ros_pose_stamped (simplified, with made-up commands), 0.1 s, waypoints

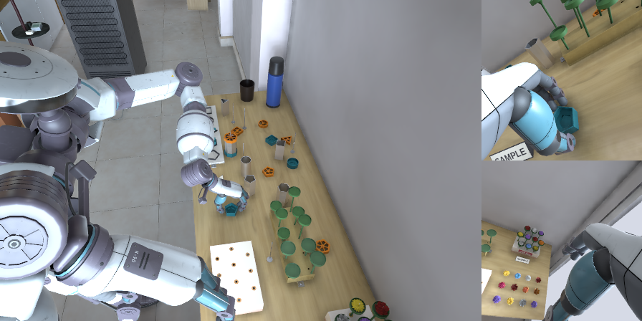R 407 -499 1447, 0 0 -100, 96 -27 0, 119, tips 21 -14 152, 30 130 154, 6 130 155. L 549 61 872, 0 0 -100, -99 -12 0, 55, tips 22 -21 153, 34 -95 155, 9 -96 154. Base. Camera 473 -688 1931, 10 68 -72, 99 -15 0
right_pose: {position: {x: 0.4065, y: -0.4993, z: 1.4466}, orientation: {x: -0.796, y: -0.605, z: 0.002, w: 0.000}}
right_gripper: {position: 0.1190}
right_thumb: {thumb_x: 0.0213, thumb_y: -0.0136, thumb_z: 0.1519}
right_index: {index_x: 0.0299, index_y: 0.1296, index_z: 0.1536}
right_middle: {middle_x: 0.0058, middle_y: 0.1303, middle_z: 0.1545}
left_pose: {position: {x: 0.5487, y: 0.0605, z: 0.8717}, orientation: {x: 0.748, y: -0.664, z: 0.001, w: 0.001}}
left_gripper: {position: 0.0545}
left_thumb: {thumb_x: 0.0216, thumb_y: -0.0206, thumb_z: 0.1534}
left_index: {index_x: 0.0339, index_y: -0.0952, index_z: 0.1546}
left_middle: {middle_x: 0.0087, middle_y: -0.0959, middle_z: 0.1541}
base: {forward: 0.0000, left: 0.0000, turn_left: 0.000}

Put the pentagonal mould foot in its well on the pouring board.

right_pose: {position: {x: 0.4063, y: -0.4994, z: 1.4470}, orientation: {x: -0.796, y: -0.605, z: 0.002, w: 0.000}}
right_thumb: {thumb_x: 0.0212, thumb_y: -0.0135, thumb_z: 0.1519}
right_index: {index_x: 0.0300, index_y: 0.1295, index_z: 0.1536}
left_pose: {position: {x: 0.5488, y: 0.0604, z: 0.8720}, orientation: {x: 0.743, y: -0.669, z: 0.002, w: 0.001}}
left_gripper: {position: 0.0472}
left_thumb: {thumb_x: 0.0216, thumb_y: -0.0246, thumb_z: 0.1534}
left_index: {index_x: 0.0339, index_y: -0.0902, index_z: 0.1546}
left_middle: {middle_x: 0.0087, middle_y: -0.0919, middle_z: 0.1541}
base: {forward: 0.0002, left: -0.0003, turn_left: 0.000}
